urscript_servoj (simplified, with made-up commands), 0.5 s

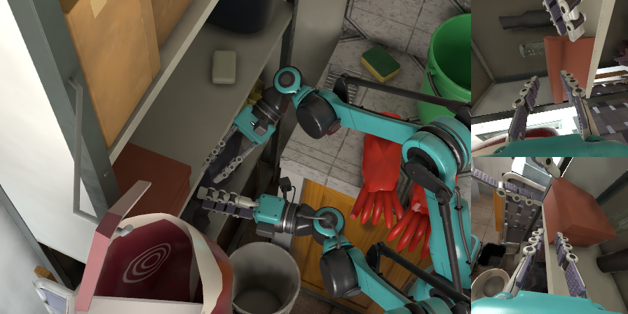R joints 26 29 126 62 92 69, 604 -203 88, 35 81 -47, 93 -22 30, 25. L joints -49 22 142 -82 57 2, 571 -114 131, 98 14 -12, -10 -12 -99, 46. Torso joints 176. Camera 265 425 1393, 21 -45 -87, -90 -43 1
right: servoj([0.4452, 0.5053, 2.1981, 1.0847, 1.6080, 1.1991])
right: rq_move(201)
left: servoj([-0.8476, 0.3859, 2.4765, -1.4333, 0.9923, 0.0304])
left: rq_move(153)
set_torso([0.176])

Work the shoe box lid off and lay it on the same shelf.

right: servoj([0.4599, 0.5074, 2.4078, 1.2434, 1.4003, 1.5064])
left: servoj([-0.7898, 0.5493, 2.6603, -1.5634, 0.8233, -0.0017])
